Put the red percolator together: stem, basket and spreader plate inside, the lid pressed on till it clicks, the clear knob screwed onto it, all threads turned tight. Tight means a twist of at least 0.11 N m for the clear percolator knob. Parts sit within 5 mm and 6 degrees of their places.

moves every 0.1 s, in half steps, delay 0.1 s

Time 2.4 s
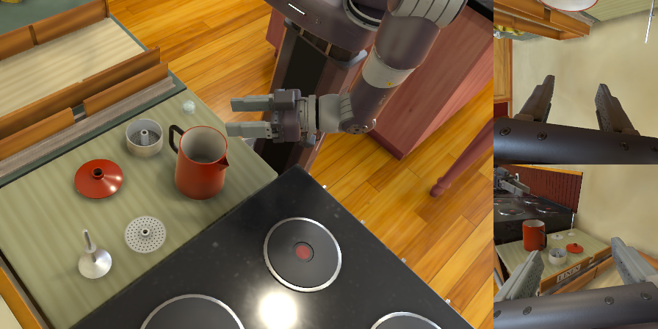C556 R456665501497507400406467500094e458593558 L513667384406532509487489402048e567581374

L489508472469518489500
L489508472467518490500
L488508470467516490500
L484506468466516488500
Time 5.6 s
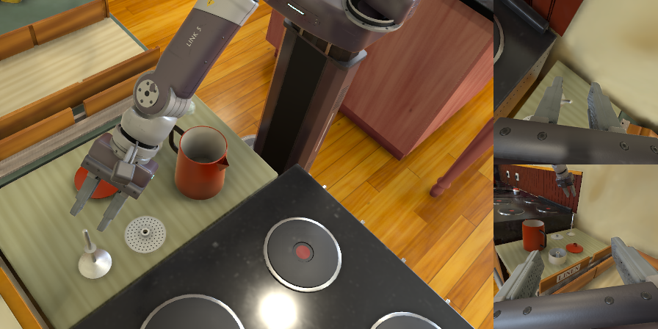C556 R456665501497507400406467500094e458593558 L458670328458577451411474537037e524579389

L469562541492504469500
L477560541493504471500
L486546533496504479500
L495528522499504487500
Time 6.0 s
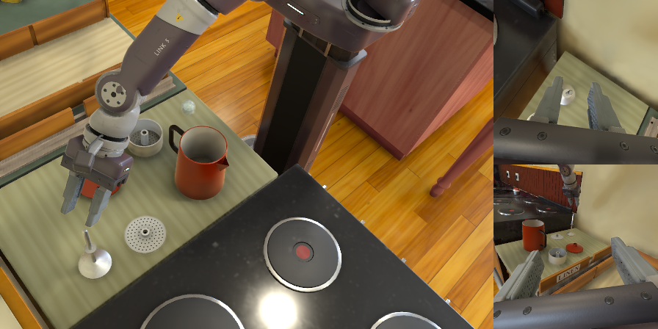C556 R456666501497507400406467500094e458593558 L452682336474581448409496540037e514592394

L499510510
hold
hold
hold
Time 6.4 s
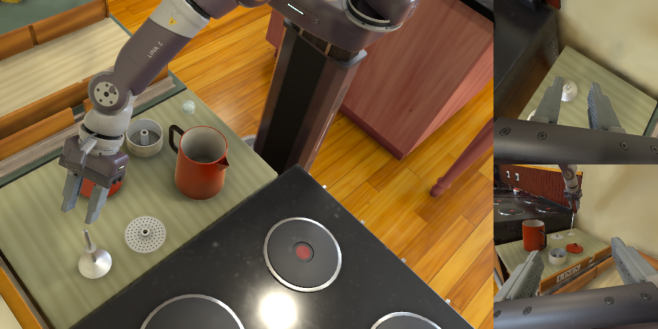C556 R456665501497507400406467500094e458593558 L451685338476582448409500541037e512596396

hold
hold
L506496498
hold
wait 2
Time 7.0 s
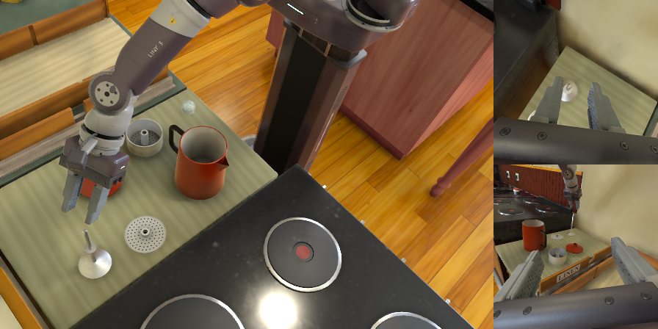C556 R456665501498507400406467500094e458593558 L451685338476582448409500542037e512596396

L504508488
L504518476
L505536478
L504548488
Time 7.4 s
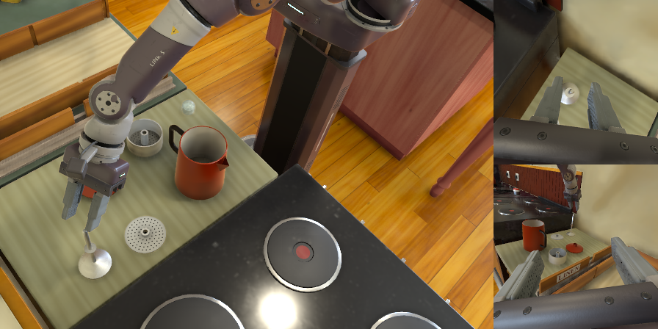C556 R456665501497507400406467500094e458593558 L452688335476582448409500541037e513599395

L502552496
L502548499498500501500
L503536501
L503522501
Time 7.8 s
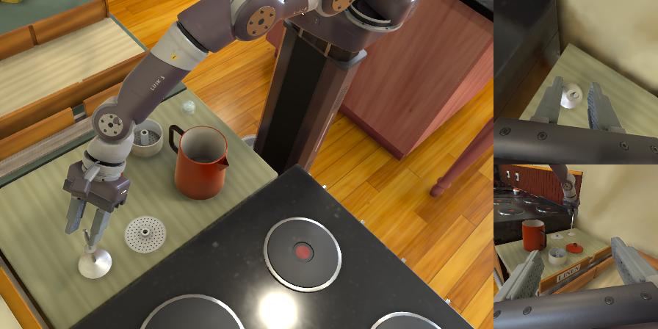C556 R456665501497507400406467500094e458593558 L452699334477582448409500541037e513610394

L503508501
hold
hold
hold
L503498501500500500464
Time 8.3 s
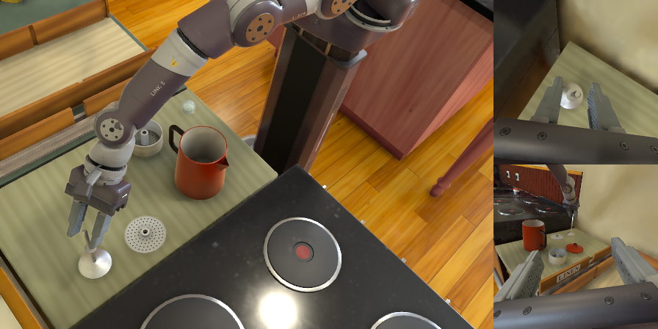C556 R456665501498507400406467500094e458593558 L452701334476582448409500541037e513613394

hold
hold
hold
hold
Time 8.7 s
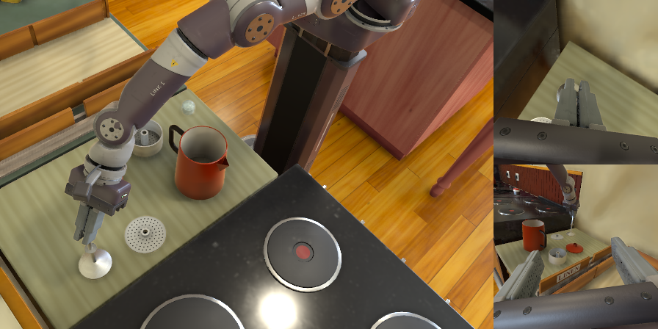C556 R456665501498507400406467500094e458593558 L452701334476582448409500541007e513613394

hold
L503488501
L506470501
L515452512
L529436531
L543432548502502499500
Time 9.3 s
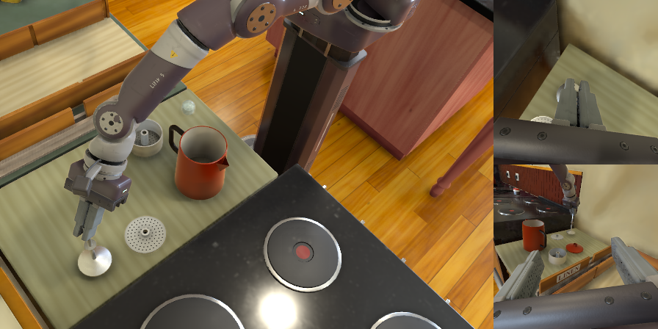C556 R456665501498507400406467500094e458593558 L452696334476582448409500542007e513606394

L556436561
L564442566502502499500
L565444568502502499500
L566446569502502499500
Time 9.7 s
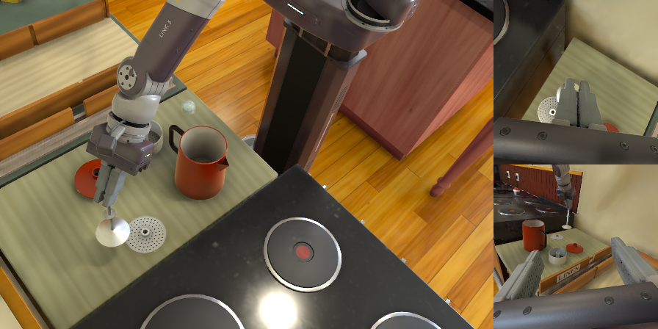C556 R456665501498507400406467500094e458593558 L462682346475582448410500543007e515582399

L565446568502502499500
L564446566502502499500
L565444568501502497500
L565446568501502497500
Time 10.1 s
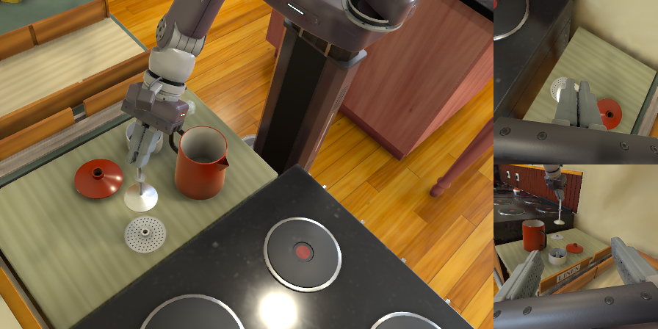C556 R456665501498507400406467500094e458593558 L475670360473582449411499545007e522565407

L564448566502502499500
L566454569500502500500
L568466573500502500500
L568482573502502499500
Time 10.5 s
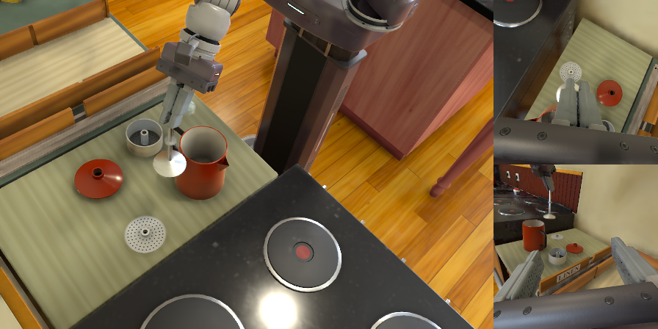C556 R456665501498507400406467500094e458593558 L487660375472582450412499547007e532551416

L567496571501502497500
L555512555
L535526532
L516526514
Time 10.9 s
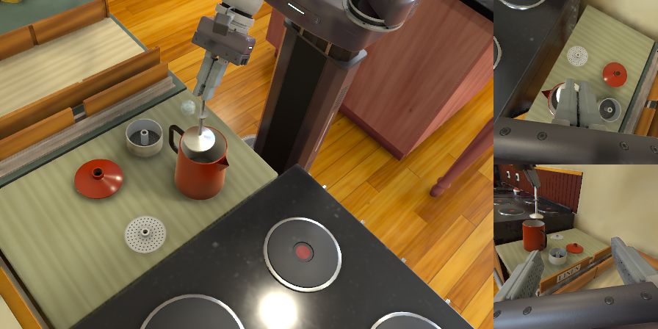C556 R456665501498507400406467500094e458593558 L500658389472582450413500548007e539546425

L505514504
L502504499501502502500
hold
hold
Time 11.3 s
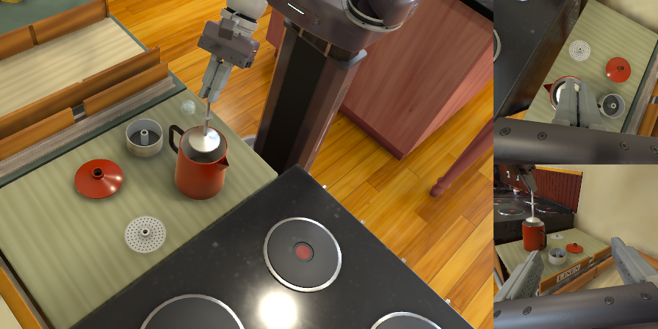C556 R456665501498507400406467500094e458593558 L502662391472582450413500549007e537549425

L504498500
L503508501
L502524499499500498500
L502546499
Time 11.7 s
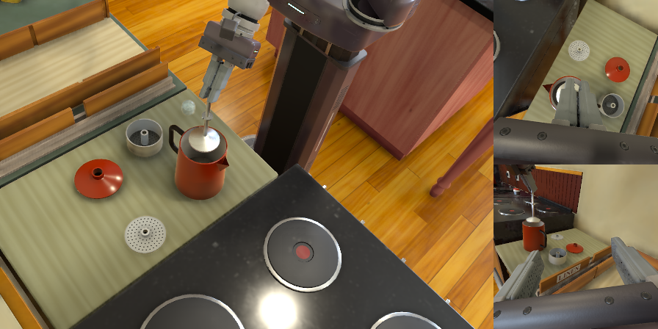C556 R456665501498507400406467500094e458593558 L502662391472582450413499549007e537549425

L502564499
L504578500
L504586500
L504584500
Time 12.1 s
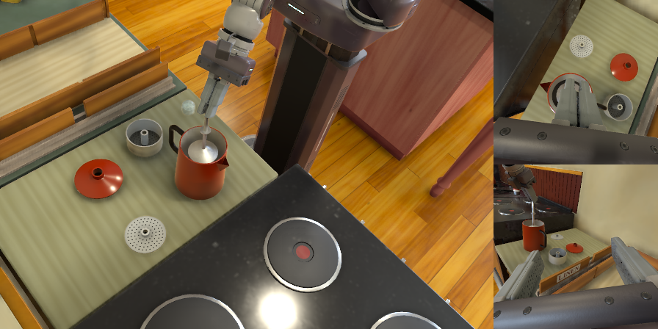C556 R456665501497507400406467500094e458593558 L502675391472582450413501549007e529560423

L506582501
L506568501
L503552501
L503530501
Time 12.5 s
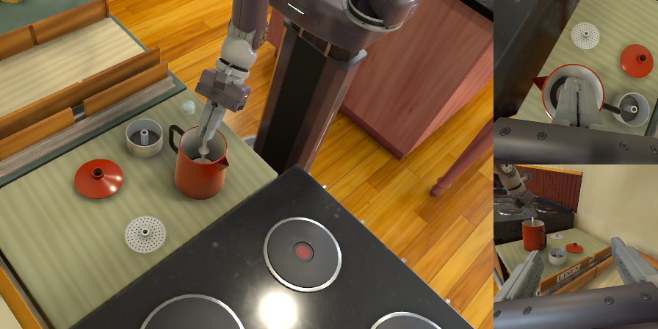C556 R456665501497507400406467500094e458593558 L502692391472582450413501549007e521577421

L503512501
hold
hold
L502500499
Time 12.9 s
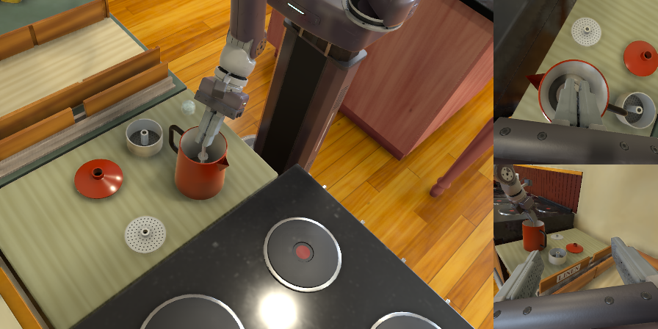C556 R456665501498507400406467500094e458593558 L502696391472582450413500549007e520581421

L500504500
L499508498
L499508498
L500508500
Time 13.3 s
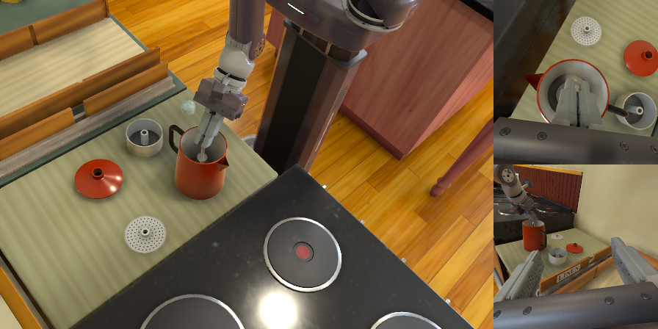C556 R456665501497507400406467500094e458593558 L501698391472582450413500549007e519582420

L501508502
L503508501
L502508499
L503508498
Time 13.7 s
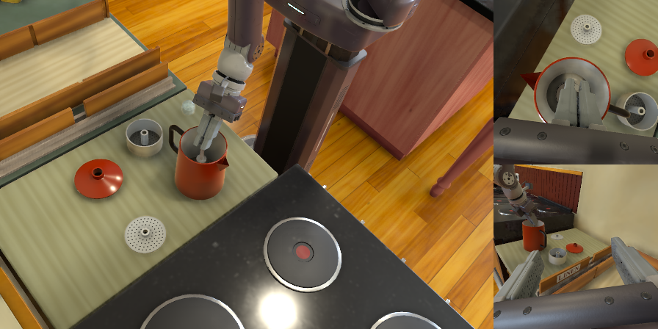C556 R456665501497507400406467500094e458593558 L501700391472582450413500549007e519584421

L503508498
L502498499
hold
hold
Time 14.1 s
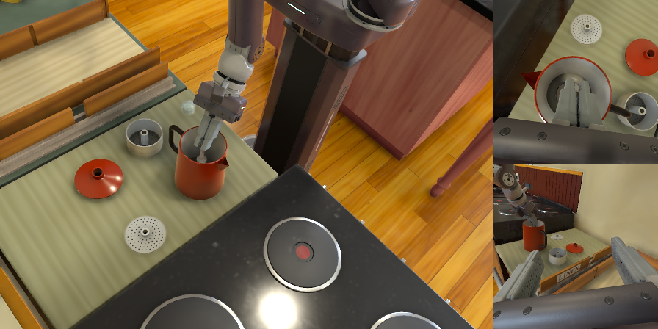C556 R456665501497507400406467500094e458593558 L501700391472582450413500549007e519584420

hold
hold
hold
L504500500500500500529
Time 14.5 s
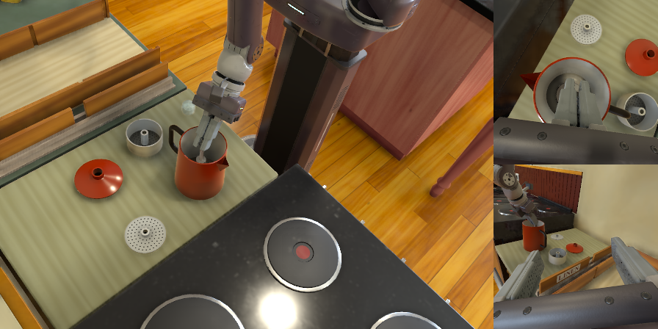C556 R456665501498507400406467500094e458593558 L501700391472582450413500549007e519584420

hold
hold
hold
L502492499
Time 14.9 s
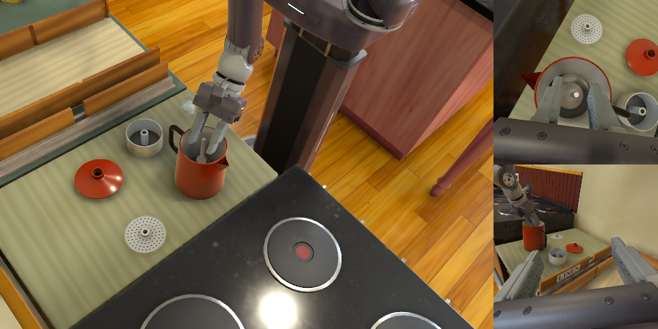C556 R456665501498507400406467500094e458593558 L501700391472582450413500549036e519584420

L502476499
L498454501
L488432508502498499500
L473428517502498499496
